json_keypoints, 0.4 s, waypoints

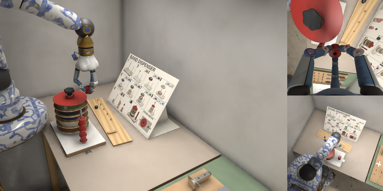R 380 -152 227, 0 0 -100, 96 -28 0, 18, tips 0 -17 146, 15 9 146, -14 8 146. Base. Camera 64 -1044 676, 49 74 -46, 84 -54 4
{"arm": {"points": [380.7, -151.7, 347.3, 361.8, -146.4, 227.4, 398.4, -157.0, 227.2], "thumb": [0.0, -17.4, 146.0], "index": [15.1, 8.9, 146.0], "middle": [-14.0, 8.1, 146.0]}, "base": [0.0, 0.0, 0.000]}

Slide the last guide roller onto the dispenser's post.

{"arm": {"points": [322.9, -231.7, 361.5, 309.8, -228.7, 241.7, 332.2, -234.7, 241.4], "thumb": [0.0, -9.4, 142.8], "index": [5.8, 3.1, 141.2], "middle": [-4.9, 2.1, 141.1]}}
